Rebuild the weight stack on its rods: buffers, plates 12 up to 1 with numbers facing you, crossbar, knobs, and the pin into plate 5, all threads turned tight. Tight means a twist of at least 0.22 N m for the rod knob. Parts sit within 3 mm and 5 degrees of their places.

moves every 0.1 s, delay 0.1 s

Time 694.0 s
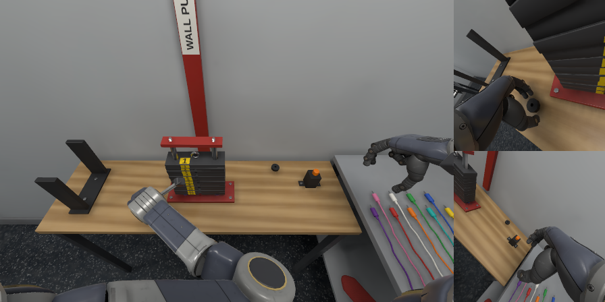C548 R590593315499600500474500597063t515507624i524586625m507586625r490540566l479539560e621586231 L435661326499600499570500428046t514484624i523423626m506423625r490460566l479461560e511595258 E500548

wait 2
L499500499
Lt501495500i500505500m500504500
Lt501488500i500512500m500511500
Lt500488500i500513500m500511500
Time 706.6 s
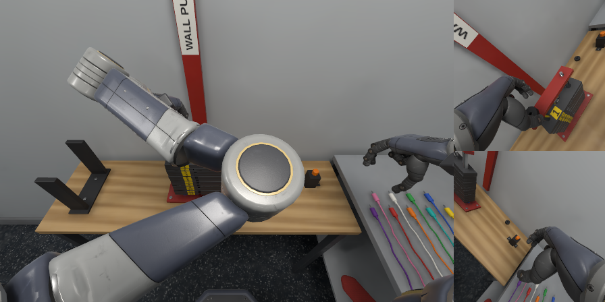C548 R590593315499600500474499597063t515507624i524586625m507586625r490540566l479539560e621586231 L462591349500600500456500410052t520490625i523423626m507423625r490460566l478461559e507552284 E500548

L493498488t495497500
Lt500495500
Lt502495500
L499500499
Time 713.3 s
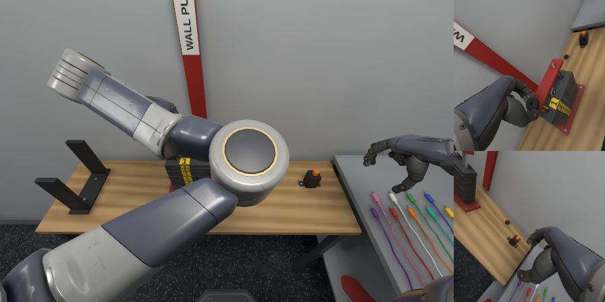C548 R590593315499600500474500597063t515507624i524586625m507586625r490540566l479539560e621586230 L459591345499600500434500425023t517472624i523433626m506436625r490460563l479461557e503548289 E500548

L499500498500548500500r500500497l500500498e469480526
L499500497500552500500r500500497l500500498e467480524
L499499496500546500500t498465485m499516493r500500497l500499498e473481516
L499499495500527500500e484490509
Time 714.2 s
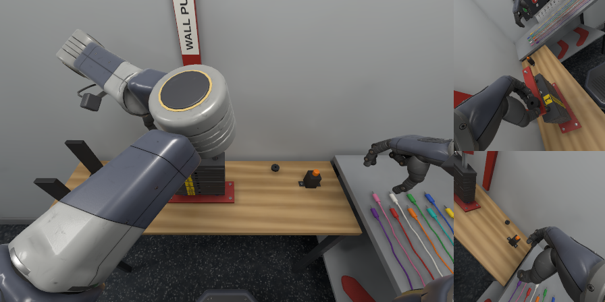C548 R590593314499600500474500597063t515507624i524586625m507586625r490540566l479539560e621586230 L459591346500600501400500493021t523472624i522432626m505438625r490459557l478459552e489538298 E500548

L498499495499496500500t500501500i500499500m500499500r500500501
L498500495499492500500t500502500i500498500m500498500
L498500495500488500500t500503500i500497500m500497500e507507497
L499500496500480500500t500504500i500497500m501497500e513512494
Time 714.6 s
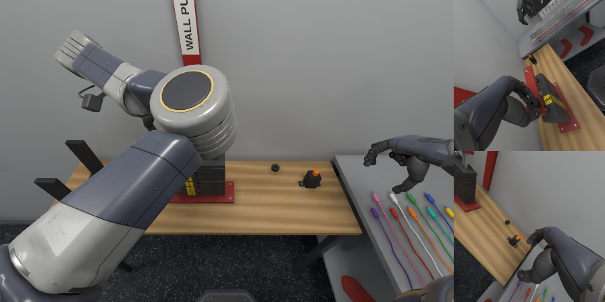C548 R590593315499600500474500597063t515507624i524586625m507586625r490540566l479539560e621586230 L459591345500600501401500483027t523474624i522429627m504435625r490459558l478459553e491539298 E500548

L499500497499471500500t496507500i501495499m501491499r500501503l500500502e517512490
L500500497499464500500t495505500i501497499m502491499r500502503l500500503e522513484
L500500498500459500500t494503500i501500499m502492499r500501505l501502505e526518479
L499500499500457500500m501499500
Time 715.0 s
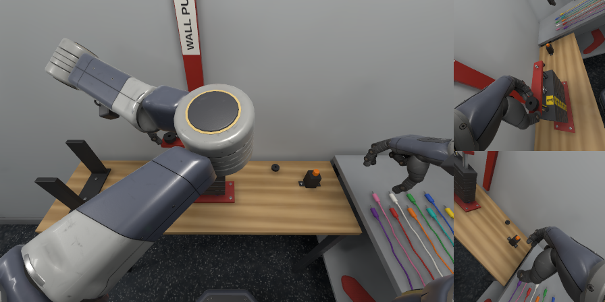C548 R591593315499600500474500597063t515507624i524586625m507586625r490540566l479539560e621586231 L459591345499600500415499447039t520480624i522424626m506427625r491460560l478459554e498543294 E500548

L499500499500457500500i501501500r500499503l501501503
L499499499500458500500t499500500r500500502l500500502
L500499499500458500500t499500500
L500500499500457500500r499500502
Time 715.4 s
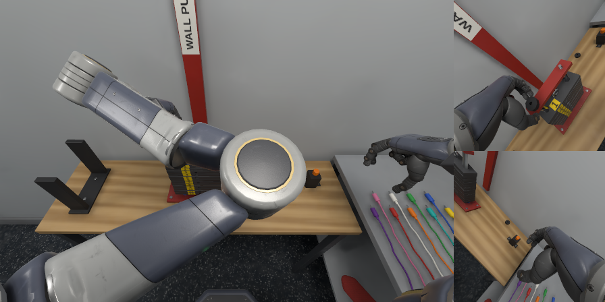C548 R590593315499600500474500597063t515507624i524586625m507586625r490540566l479539560e621586231 L459591345499600500466499406040t516481624i523426626m507425625r491460564l479461559e509551281 E500548

L500500499500460500500
L500500500501476500500
L499500500501492500500
hold
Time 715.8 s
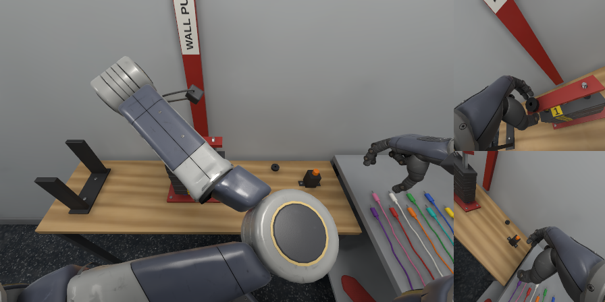C548 R590593315499600500474500597063t515507624i524586625m507586625r490540566l479539560e621586231 L459590345499600500519501402040t515481624i524426626m507425625r490460566l479461560e516562270 E500548

hold
hold
hold
L500499498
L501500498
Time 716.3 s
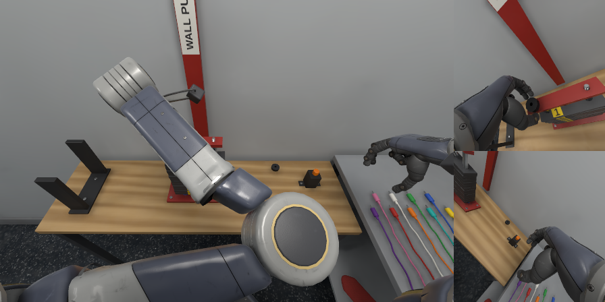C548 R590593315499600500474500597063t515507624i524586625m507586625r490540566l479539560e621586231 L459591345499600500520501402040t515481624i524426626m507425625r490460566l479461560e516562270 E500548

L500500498
hold
hold
Lt500496501i500505500m500503501
L499499499500501499500t500489501i500513500m500511501
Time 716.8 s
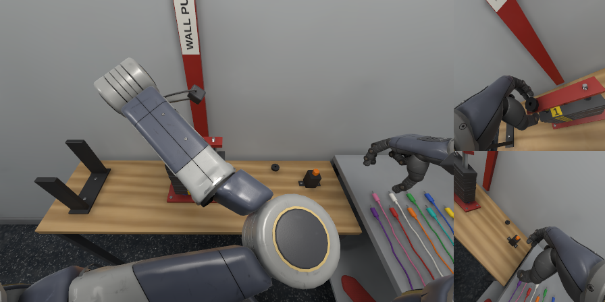C548 R590593315499600500474500597063t515507624i524586625m507586625r490540566l479539560e621586231 L460591345499600500520500402039t515480624i524426626m507426625r490460566l479461560e516562269 E500548

Lt500488500i500513500m500512500
L499500499500501500500t500497499i500502499m500502499
L499500498499503500500t501490496i499504497m499504497r500499499l500500499
L499500498500505500500t502475491i498511496m499510495r500500497l500500497
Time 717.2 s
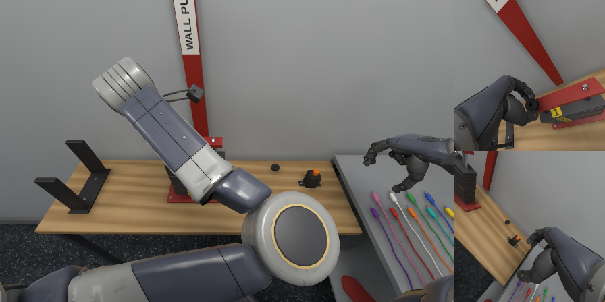C548 R590593315499600500474500597063t515507624i524586625m507586625r490540566l479539560e621586231 L460591345499600500518500402027t515474625i524432626m507431626r490460566l479461560e516561270 E500548

L499499498501509500500t503465485i497519494m499517493l501500497
L498499499500515500500r500500497
L498499499500528500500t503466485i497520493m500518492r500500497l501499498e489479521
L498499499500537500500t501467486m500517493l501499498
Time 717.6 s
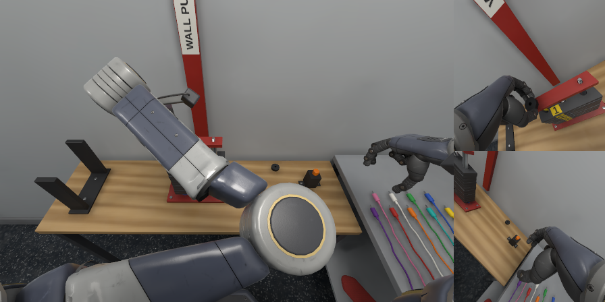C548 R590593315499600500474500597063t515507624i524586625m507586625r490540566l479539560e621586231 L460591345499600500504500400023t518471624i524433625m506432625r490460563l479461557e515559273 E500548

L499498499501526500500t497467486i498521493r500500497l500500498
Lt493467486m500514494l500500498
Lt490467486m500512495r500499497l500500498
Lt489467485l500499498
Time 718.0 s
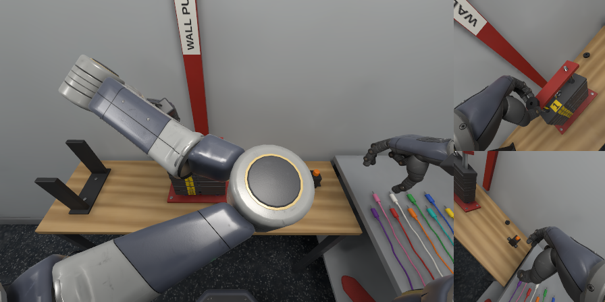C548 R591593315499600500474500597063t515507624i524586625m507586625r490540566l479539560e621586230 L460591345499600501469500405021t526470623i523433625m505436624r490460559l479460554e511553280 E500548

R499500500t500505500i500496500m500496500 Lt496475491i499516495m501510496
R494506505500499500500t500506500i500495500m500495500 Lt497491498i500506499m501504499r500500501l500500501
R489513512500497500500t500506500i500495500m500495500e500503511 Lt500501500i500499500m500499500
R484522521500494500500t500505500i500495500m500495500e500506518 Lt500502500i499498500m500498500r500501501
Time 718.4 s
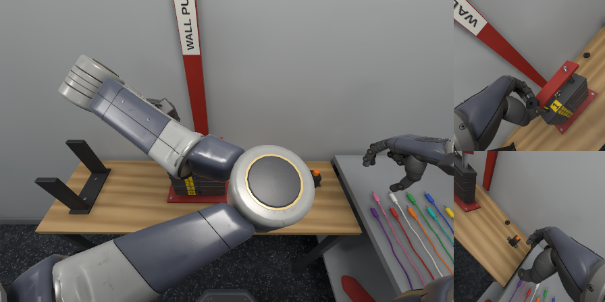C548 R589595317499600500473500596055t515512624i524582625m507582625r490540566l479539560e621587233 L460591345499600501469500405022t526471624i524432626m505435625r490460559l478459553e511553280 E500548

R480529528500492499500t500504500i500498500m500498500 Lt500503500i499497500m500497500
R476532531500492499500t501516498i499492499m500492498r500500498l500501498 Lt500504500i500496500m500497499
R475533532501492500500t500503500i500497500m500497499r500500499l501500500 Lt495510501i500493500m501491500r500500502l501501502
R475534532501491500500t500497500i500501500m500500501r500500501 Lt492509501i500495500m501491500l501501504
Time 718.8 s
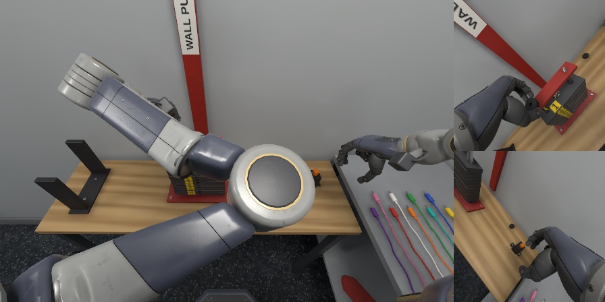C548 R581606328500600499463501593042t515520624i523577625m507577625r490540566l478539559e620590242 L460590345499600501468500405029t526474624i523428626m505431625r490460559l478460554e510553280 E500548

R475533532501491500500m500503501r500500501l500500501e491511529 L498499499t492506500m501495500r500499504
R475533533501492500500e490508530 L499491499t495502500m501499500r500499504l500500503
R476534533501492500500 L497482497t497501500
R476533533501491500500 L490481491499498500500r500500502l500500502e496497506
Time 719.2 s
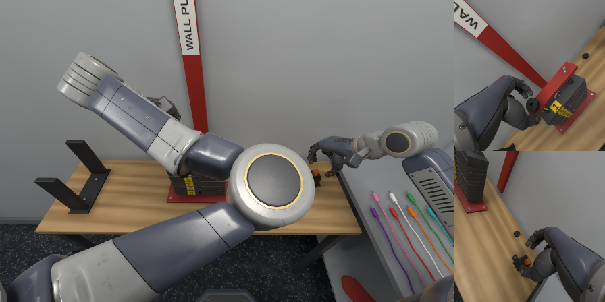C548 R571622343499600499451500587045t515517624i523577625m507577625r490540566l479539560e616596255 L460589345499600501469500405044t517482624i523424626m506423625r490460563l479461558e510552280 E500548

R476533533501491500500 L481485484499495500500e495497507
R476533533501492500500 L470493476500492500500t499500500r500500501
R476533532501492500500 L463500469500490500500
R476532531501492500500 L460504466500489500500
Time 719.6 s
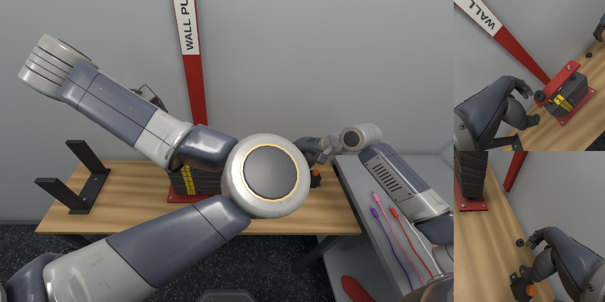C548 R559639360499600499439500579046t515517624i523578625m507578625r490540566l478539560e607600273 L450583337499600500477500403044t515483625i523423626m506423625r490460566l479461560e507550284 E500548

R478530530501492500500 L459505466500489500500e486494517
R483523524501494500500 L459507466500489500500e482492520
R489514515501496500500 L459508467500489500500e477493524
R494506507 L459509468499490500500e471494528
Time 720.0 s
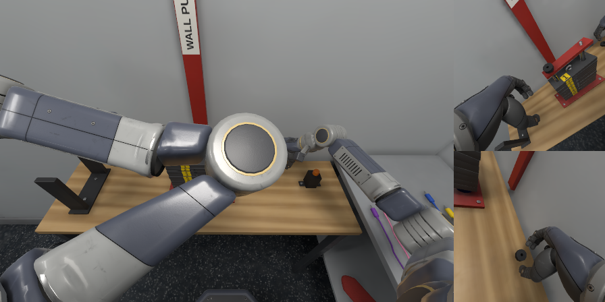C548 R551652371500600499431500572046t515517624i523578625m507578625r490540566l478539560e599601283 L433586322499600501494501400044t515483625i523423626m506423625r490460566l479461560e500547293 E500548

L458511469499490500500e464492529
L458513469500491500500e459492530
L458514470500491500500e453494529
L458515471500491500500e449494526
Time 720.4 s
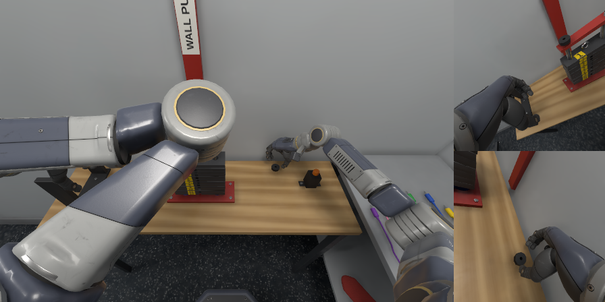C548 R550653373499600500430500571046t515517624i523578625m507578625r490540566l478539560e598601284 L417590310500600500508500400044t515483625i523423626m506423625r490460566l479461560e486544303 E500548

L458516471500492501500e445497522
L459516471499492501500e443499516
L459516471499491500500e442500511
L459516471500491500500e441503507
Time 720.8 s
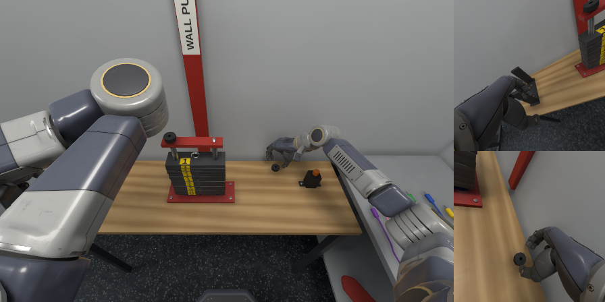C548 R550653373499600500430500571046t515517624i523578625m507578625r490540566l478539560e599601284 L399598298500600500520500402044t515483625i523423626m506423625r490460566l479461560e461542313 E500548

L458516471500491501500e443506502
L459516470500492501500e444507497
L460515471500492500500e447509493
L461514472500491500500e453510490
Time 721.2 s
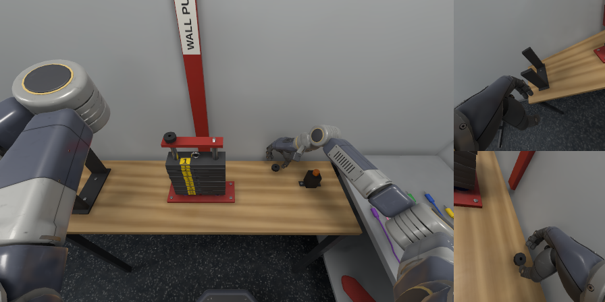C548 R550652373499600500430500571046t515517624i523578625m507578625r490540566l478539560e599601284 L378606284500600500534500406044t515483625i523423626m506423625r490460566l479461560e428545313 E500548

L464514474500492501500e459509487
L472511480500494501500
L482507486500496501500
L492503493
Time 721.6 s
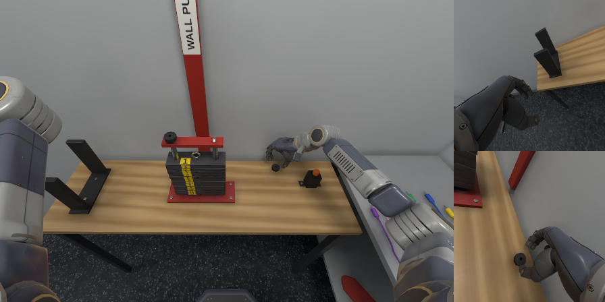C548 R550652373500600500430500571046t515517624i523578625m507578625r490540566l478539560e599601284 L364612274500600500544500410044t515483625i523423626m506423625r490460566l479461560e414548308 E500548

L498500497
L501499499
hold
hold
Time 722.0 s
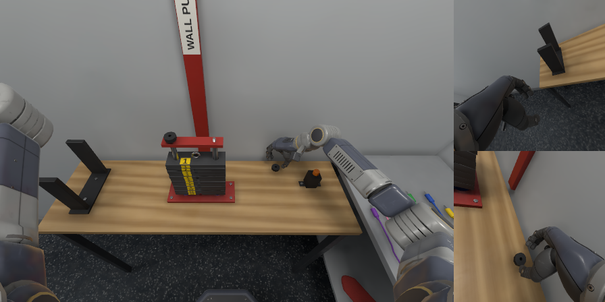C548 R550652373500600500430500571046t515517624i523578625m507578625r490540566l478539560e599601284 L363612273499600500545500411044t515483625i523423626m506423625r490460566l479461560e413548308 E500548

hold
hold
L501499500
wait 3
R501505499
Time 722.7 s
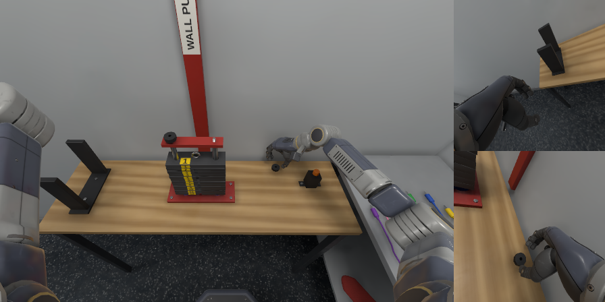C548 R550652373500600500430500571046t515517624i523578625m507578625r490540566l478539560e599601284 L363612274499600500545500411044t515483625i523423626m506423625r490460566l479461560e413548308 E500548

R502511499
R501514499
R501515499
R501513499e497502501
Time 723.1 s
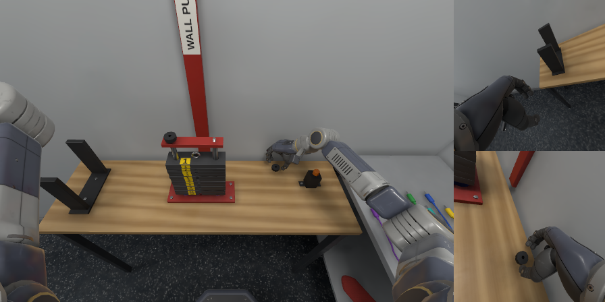C548 R551657373499600500430500571046t515517624i523578625m507578625r490540566l478539560e597603283 L363612274499600500545500411044t515483625i523423626m506423625r490460566l479461560e413548308 E500548

R500510499
R500506499
hold
hold
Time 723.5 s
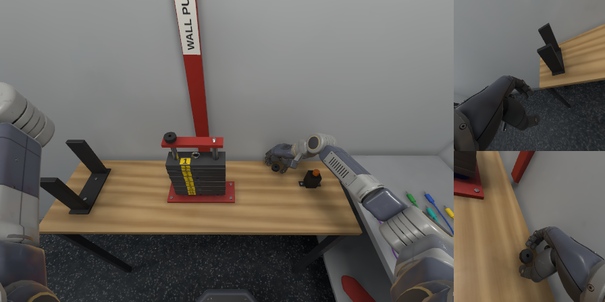C548 R551662373499600500430500571046t515517624i523578625m507578625r490540566l478539560e597604283 L363612274499600500545500411044t515483625i523423626m506423625r490460566l479461560e413548308 E500548

hold
Rt500508500i500492500m500492500
Rt500512500i500488500m500488500
Rt500511500i500488500m500488500
Rt500510500i500490500
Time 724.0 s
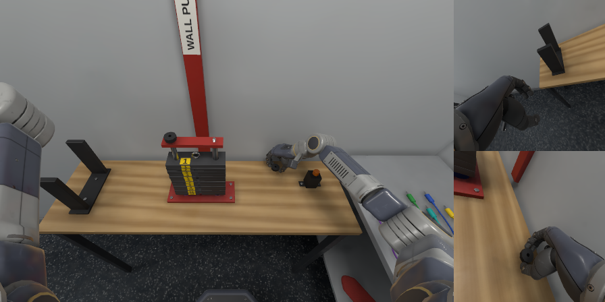C548 R551662373500600500430500571027t515525624i524568626m507567626r490540566l478539560e597604283 L363612274499600500545500411044t515483625i523423626m506423625r490460566l479461560e413548308 E500548

Rt500502499i500499499m500499499
Rt501512496i499496498m499496497r500500498l501500498
Rt502520494i498492497m499492496r500500497
Rt502521493i498490497m499490496r500500497l501500497
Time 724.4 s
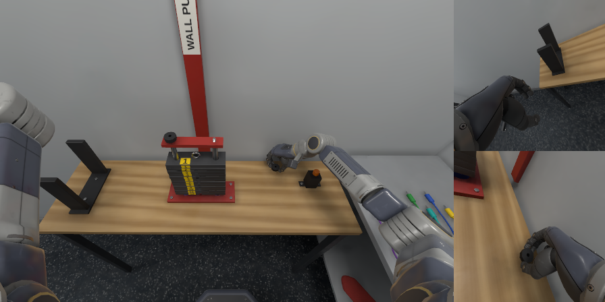C548 R551662373500600500430500571025t515527624i524568625m506567625r490540564l479539558e597604283 L363612274499600500545500411044t515483625i523423626m506423625r490460566l479461560e413548308 E500548

R500496499t502521494i499488497m500489497r500500497
R500489499r500500497l500500498
R499479497500498500500r500500497l500500498
R495469494500494500500r500500497l500501498
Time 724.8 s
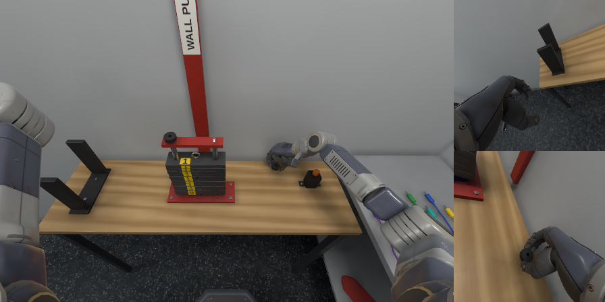C548 R550657372500600500429500571024t515527624i524567625m506566625r490540561l479539555e598603284 L363612274499600500545500411044t515483625i523423626m506423625r490460566l479461560e413548308 E500548

R491464490500490500500
R487465486500485500500r500501497l500501498e506485506
R484468484500482500500e505485508
R484469484500482500500e502487509
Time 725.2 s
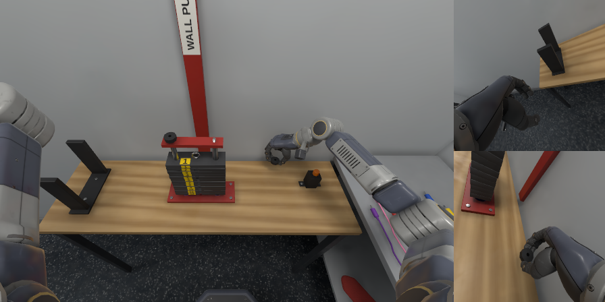C548 R545642367500600500416500554024t515527624i524567625m506566625r490541558l478541553e601597286 L363612274499600500545500411044t515483625i523423626m506423625r490460566l479461560e413548308 E500548

R484469484500482500500r500501499l500501498e500487510
R484469483499482500500e498486511
R484469483499482501500e497486512
R484470484500482501500r499501499e497485512
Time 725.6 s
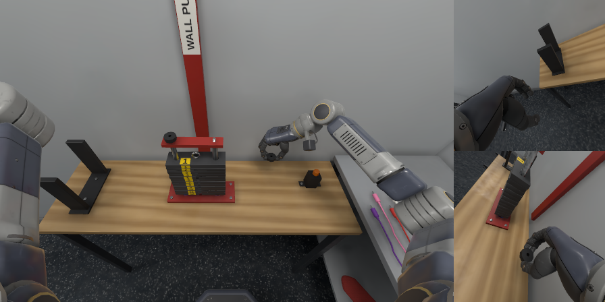C548 R539630361500600500405500532024t515527624i524567625m506566625r490542557l478542551e601592289 L363612274499600500545500411044t515483625i523423626m506423625r490460566l479461560e413548308 E500548

R484470484500483500500
R484469483500483500500
R484469483500482500500
R484470484499482500500
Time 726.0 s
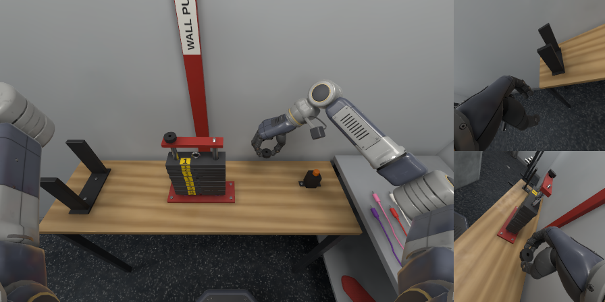C548 R531616354500600500400500505024t515527624i524567625m506566625r490542556l478542551e599586294 L363612274499600500545500411044t515483625i523423626m506423625r490460566l479461560e413548308 E500548

R483470484499482500500
R483471485500482500500e487481516
R481472486500482500500e485481516
R478475488499483500500e479483518
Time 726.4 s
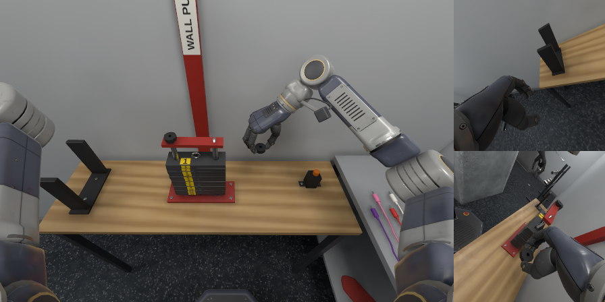C548 R524604348500600500403500477024t515527624i524567625m506566625r490542556l478542551e595579300 L363612274499600500545500411044t515483625i523423626m506423625r490460566l479461560e413548308 E500548

R475478491499483500500e474484519
R472480495500482501500e470482519
R469483497500482501500
R467486498500482500500
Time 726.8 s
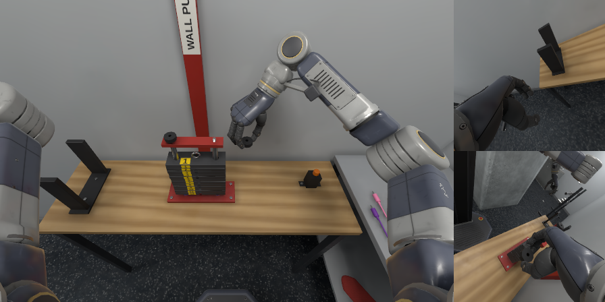C548 R512594345500600499412499452024t515527624i524567625m506566625r490542556l478542551e584571309 L363612274499600500545500411044t515483625i523423626m506423625r490460566l479461560e413548308 E500548

R466487499500483500500
R466487500500483500500
R470489500501484500500
R476491500501487500500
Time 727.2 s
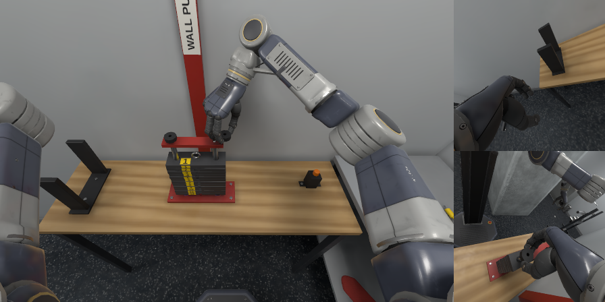C548 R495588345500600499431499428024t515527624i524567625m506566625r490542556l478542551e560562316 L363612273499600500545500411044t515483625i523423626m506423625r490460566l479461560e414548308 E500548

R485494499500492500500
hold
R501499499
hold
